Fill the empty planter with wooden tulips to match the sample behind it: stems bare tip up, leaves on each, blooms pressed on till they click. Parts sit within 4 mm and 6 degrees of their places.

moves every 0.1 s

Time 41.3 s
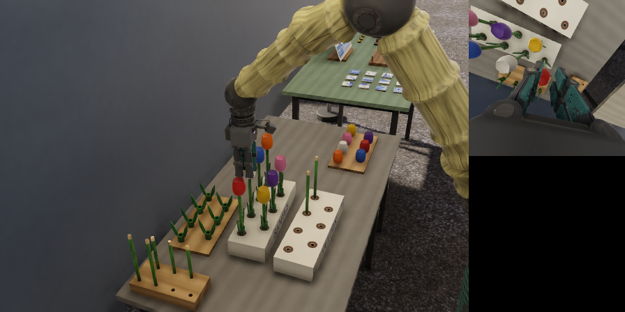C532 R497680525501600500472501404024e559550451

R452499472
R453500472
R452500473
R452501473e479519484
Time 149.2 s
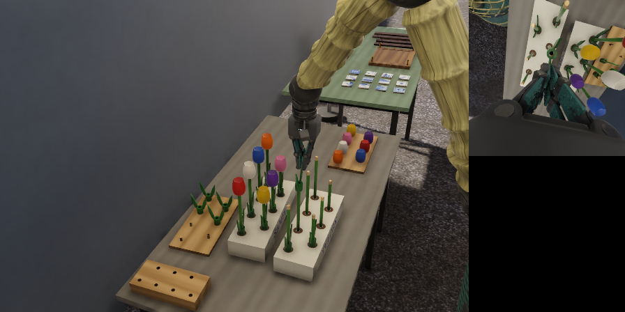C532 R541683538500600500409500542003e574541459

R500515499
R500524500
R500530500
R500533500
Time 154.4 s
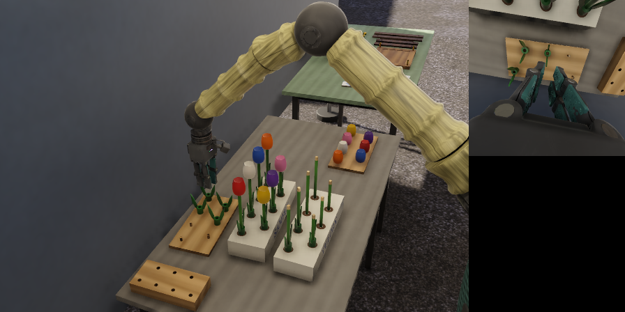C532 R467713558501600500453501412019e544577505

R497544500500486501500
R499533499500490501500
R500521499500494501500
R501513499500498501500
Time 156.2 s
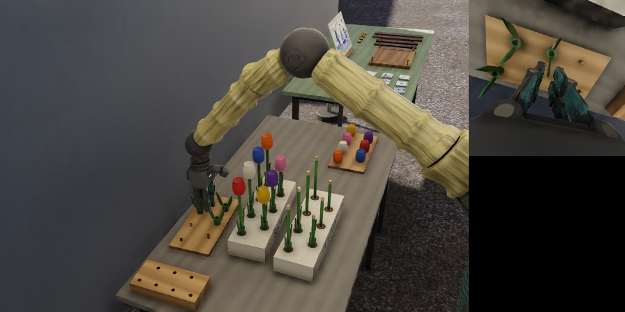C532 R464735559500600500465500406019e537593513

hold
R500499500500500500481
hold
hold
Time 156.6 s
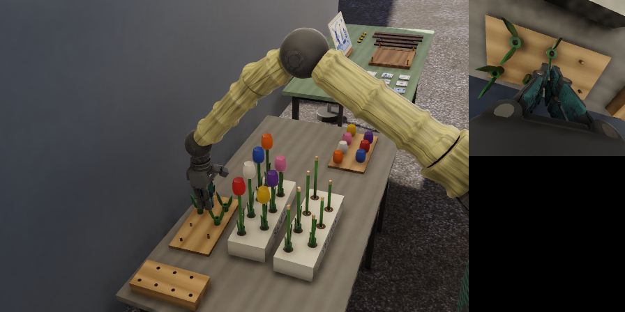C532 R464735559500600500465500406003e537593513

hold
hold
hold
R501492499
R500483499
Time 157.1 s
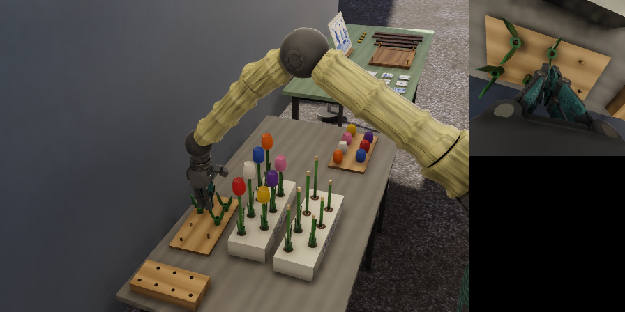C532 R464734559500600500465500406003e537593513

R500473499
R500466499
R500457499500503500500
R501449499500506500500
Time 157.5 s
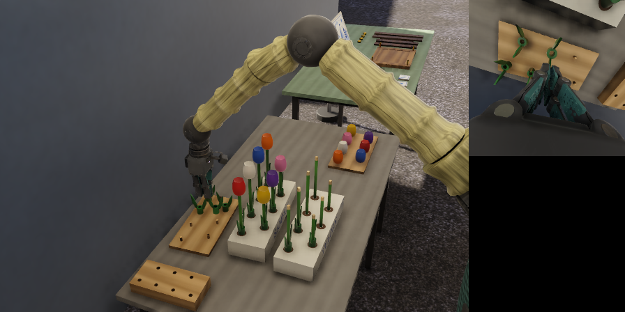C532 R464720559500600500463500407003e542584510

R503446499500511500500
R505447498500516499500
R508448497500518499500
R512449497500517499500
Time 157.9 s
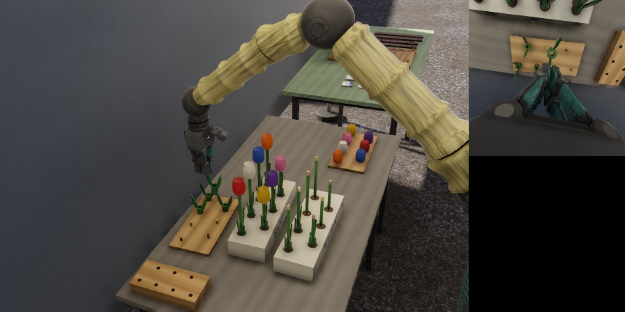C532 R466697559500600500444500417003e548571502

R518450496500517499500
R523452495500518500500
R529456493500518500500
R535461493500518499500
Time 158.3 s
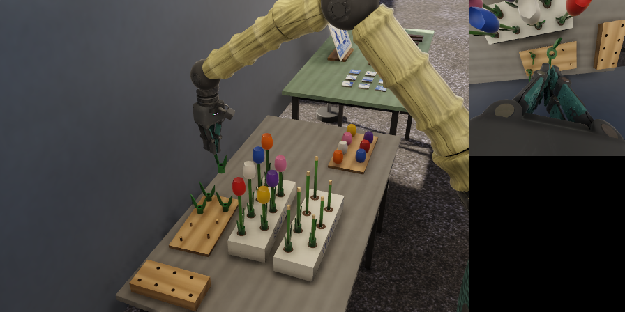C532 R476676557499600500424499435003e558558492

R540468492500518499500e523473471
R544474491500518499500e524475470
R548480490500517499500e525477472
R551486489500517499500
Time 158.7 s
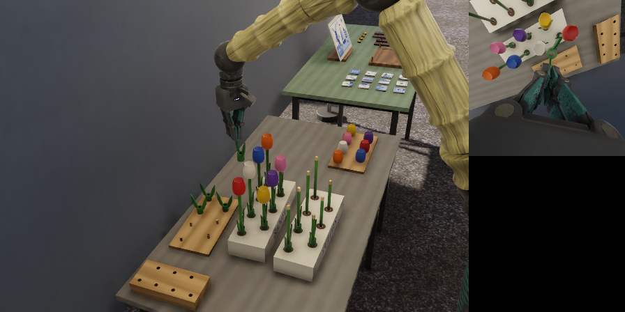C532 R495665553499600500410499457003e569547480

R552492489500518499500
R552496489499518499500
R552501489499518499500
R552504489500518499500
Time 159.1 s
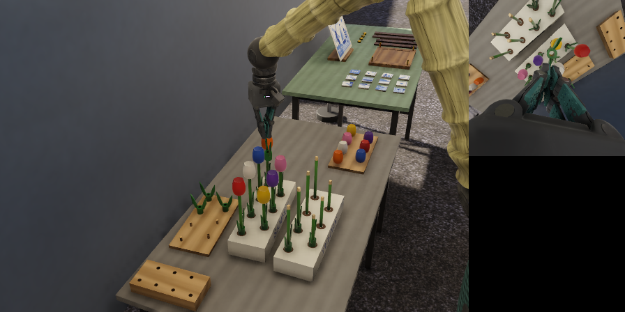C532 R517662548499600500401499483003e580539469

R552506490500517499500e512492475
R550508489500517499500e500497469
R546511490500516499500e496500472
R542515491500515498500e490503477
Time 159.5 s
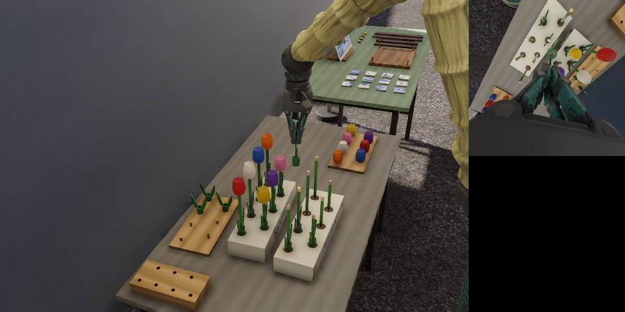C532 R538666544499600500400499509003e583537458

R536520493500514499500e483507482
R530525494500514499500
R523531495500513499500
R518535496500513499500
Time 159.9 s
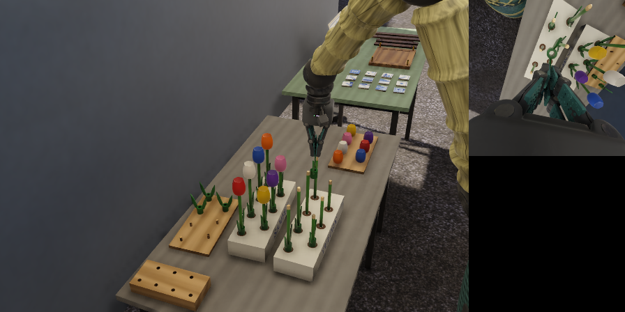C532 R552677541500600500404500529003e577539455

R512534498500512500500
R505529499500509500500
R502520499500505500500
R500512499
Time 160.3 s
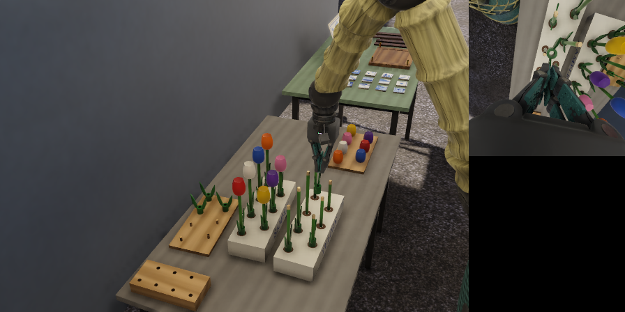C532 R555689541500600500409500542003e572542462

R500505499
hold
hold
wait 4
R501500500
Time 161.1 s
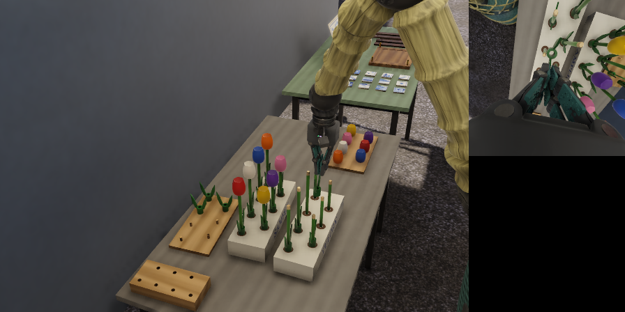C532 R555691540500600500409500542003e572542463

R503501501
R505501501
R506501501
R505501501
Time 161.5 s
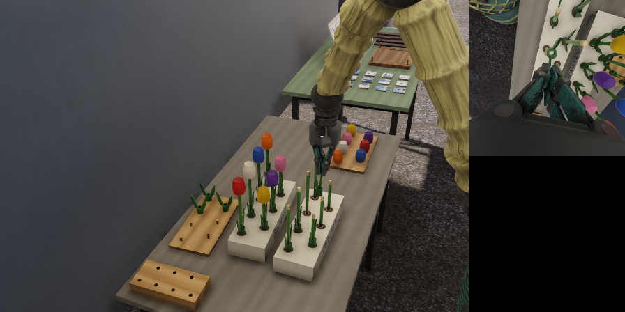C532 R557691541500600500409500542003e572542465

R505502501
R505502502
R505502502
R504503501
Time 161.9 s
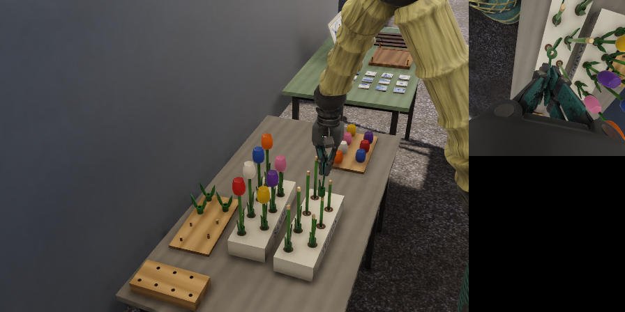C532 R559692542500600499409500542003e573542467

R502504500
R500505500
R500506500
R500506499
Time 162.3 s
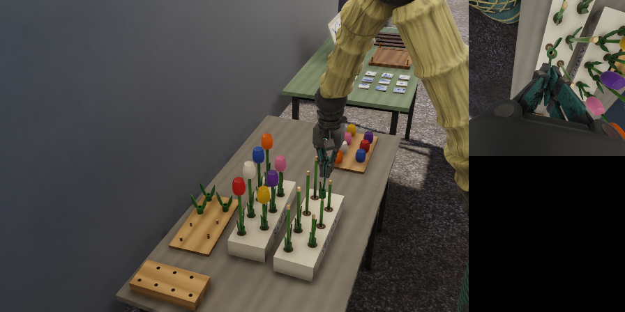C532 R559695542500600500409500542003e573543469

R500504499
hold
hold
R500507500
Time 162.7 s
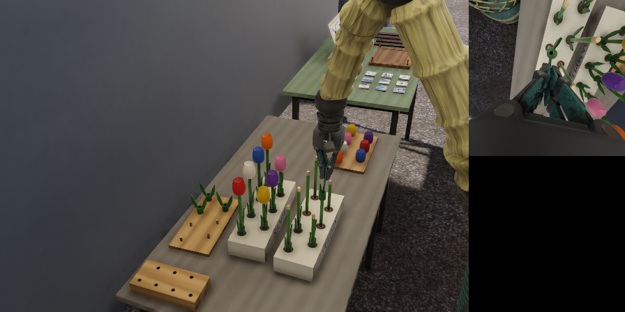C532 R559696542500600500409500542003e572543470

R500517500
R500527500
R501533500
R501535499
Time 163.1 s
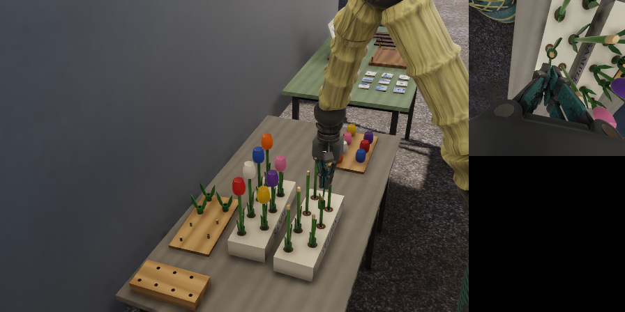C532 R559705542500600500409500542003e570546480

R501535499
R500530499
R500524500
R500516499
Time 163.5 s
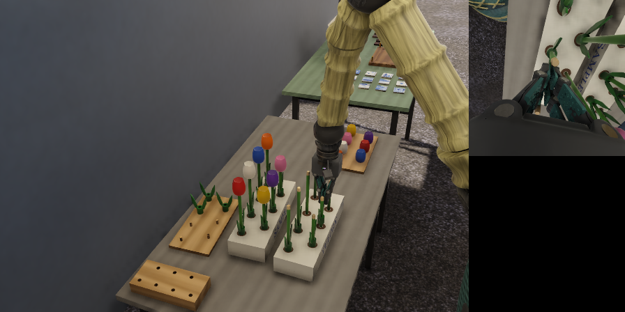C532 R559719542500600499409500542003e567552494

R501510499
hold
R500501499
hold
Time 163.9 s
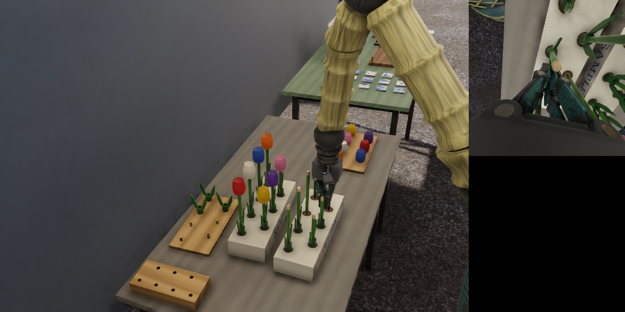C532 R559723542500600500409500542003e567554498

hold
R500499500500500500513
hold
hold
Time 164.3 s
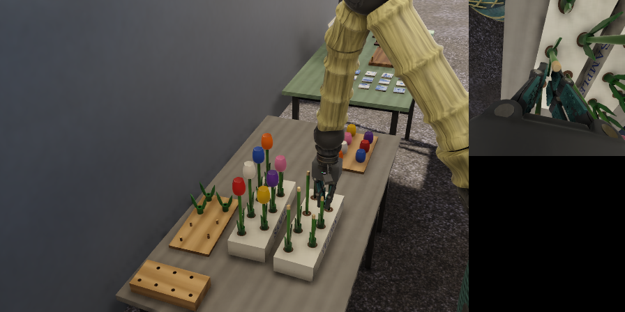C532 R559723542500600500409500542019e567554497

hold
hold
hold
R500492499
R500484499
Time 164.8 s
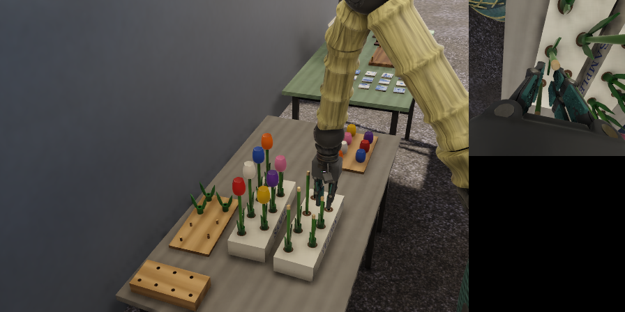C532 R559721542500600500409500542019e567553496

R500475499
R500468499501499500500
R498459500501495499500e505484455
R493453502500491499500e507484453
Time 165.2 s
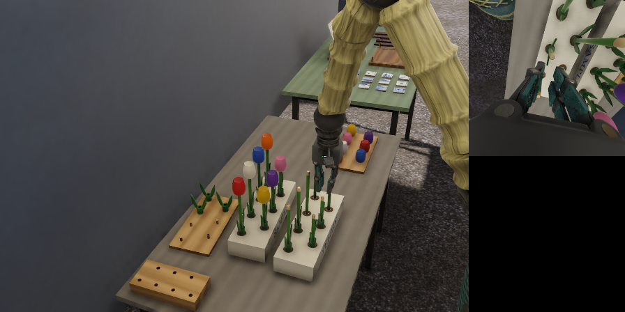C532 R559708542500600500408500539019e570547482

R482453505500487500500e508487461
R472459508500484500500
R463468511499483500500
R456475513499483500500
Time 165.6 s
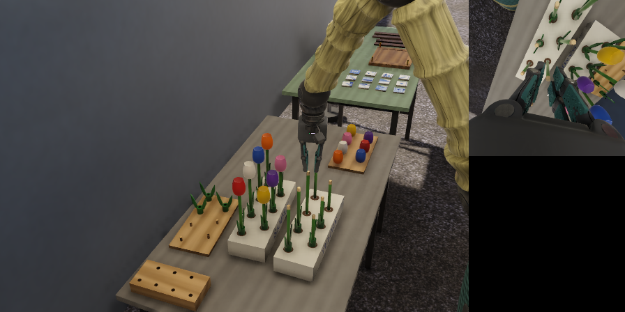C532 R546689546500600500401500515019e572543469

R452481514500483500500
R451485514500484500500
R450489514500484500500
R450492514500483501500
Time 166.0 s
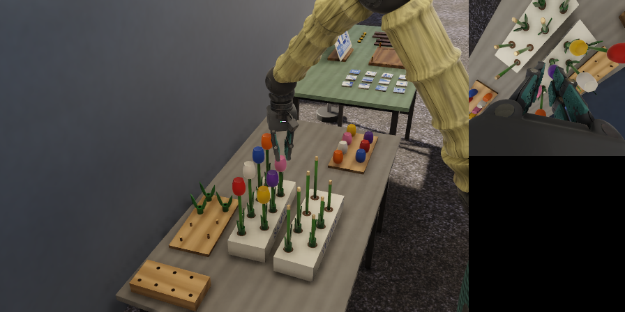C532 R524683552501600500400501490019e567546471

R450495515500483501500
R450496515500483501500
R449498514500484501500e482517518
R449499514500484501500
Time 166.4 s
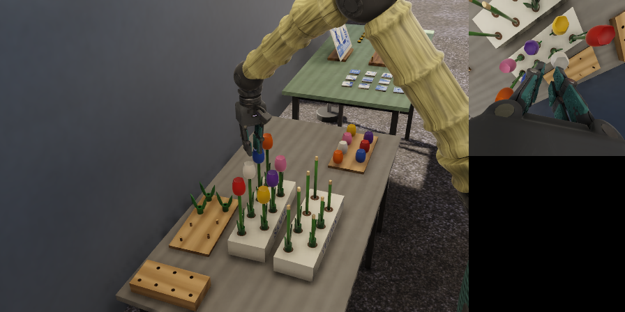C532 R502681559501600500406501466019e560552479

R449502514500483501500
R450504514500483501500
R451509515501484501500
R451512514501484501500
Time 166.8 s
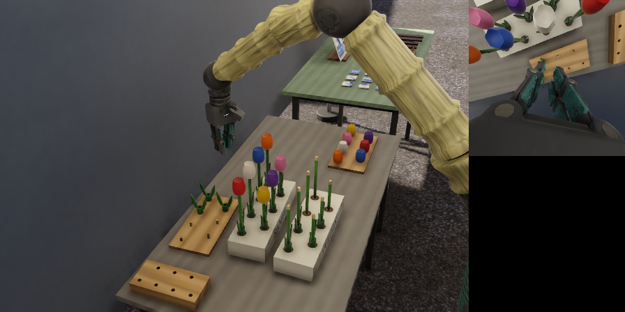C532 R480684565501600500418501443019e551562489

R452518513500483501500
R455523513500483501500
R459529512500484501500
R464534510500484501500
